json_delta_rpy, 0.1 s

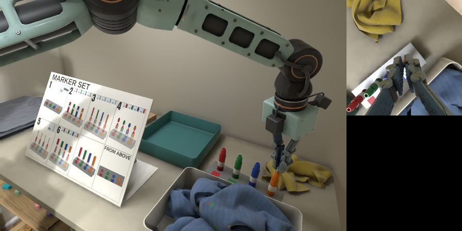R 545 -526 145, 22 -12 -97, -56 -83 -2, 6. Base. Camera -10 -490 494, 80 41 -44, 49 -87 6

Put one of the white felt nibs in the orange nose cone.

{"arm": {"grip": 0.19}}
